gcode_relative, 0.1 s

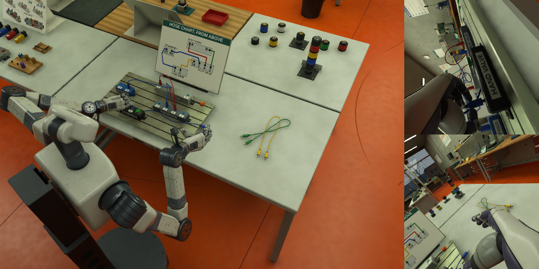R 520 -82 235, 58 72 -38, 76 -65 -6, 96, tips 15 -12 123, 21 106 124, 4 106 125, -13 107 122, -28 104 102. L 490 424 81, 76 49 -43, -57 82 -8, 7, tips 17 -31 106, 18 -63 108, 6 -43 74, -10 -41 64, -22 -40 58. Base. Camera -107 -803 1400, 42 46 -78, 70 -71 -4

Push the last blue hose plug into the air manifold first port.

T2 G91 G1 X0.1 Y0.6 Z2.0 A0.0 B0.0 C0.0 S6.6
T2 M100 (ring) 0.0 0.6 1.1
